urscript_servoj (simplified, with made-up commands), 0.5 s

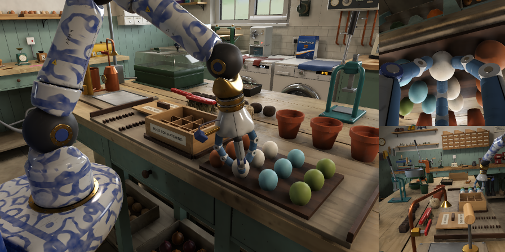R joints 15 21 -57 116 34 46 -118, 273 -376 60, 16 -13 -98, 89 45 9, 32, tips 0 -24 147, 20 12 147, -22 13 147. Torso joints 483. Base. Camera -300 -538 386, 83 43 -36, 46 -89 -2
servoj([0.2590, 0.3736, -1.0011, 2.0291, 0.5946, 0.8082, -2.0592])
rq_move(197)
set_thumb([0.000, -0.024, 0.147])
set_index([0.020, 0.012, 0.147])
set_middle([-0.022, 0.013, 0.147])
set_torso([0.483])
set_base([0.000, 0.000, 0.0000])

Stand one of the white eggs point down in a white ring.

servoj([-0.1846, 0.2468, -1.2335, 1.9203, 0.3385, 0.9555, -1.4993])
rq_move(224)
set_thumb([0.000, -0.017, 0.145])
set_index([0.012, 0.008, 0.144])
set_middle([-0.014, 0.008, 0.143])
set_torso([0.484])
set_base([0.000, 0.000, -0.0001])
